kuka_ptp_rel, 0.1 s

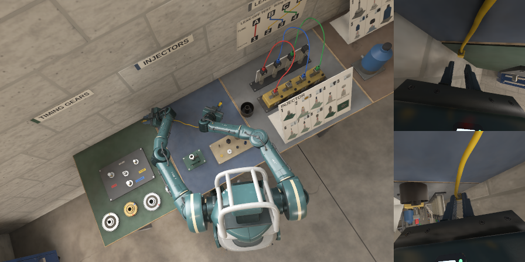R joints 86 -15 -105 51 42 -89 -74, 624 35 81, 69 -45 -57, 54 84 -1, 14. L joints 87 29 -122 46 52 -80 -66, 630 497 44, 14 85 -51, -99 16 -1, 26. Torso joints 346. Base. Camera 39 36 1535, 30 10 -95, -13 -98 -14

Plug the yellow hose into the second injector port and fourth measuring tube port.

R: GRIP(0.0)
L: PTP_REL {A1 -1.07, A2 -0.57, A3 0.20, A4 -1.74, A5 -0.06, A6 0.93, A7 -0.24}
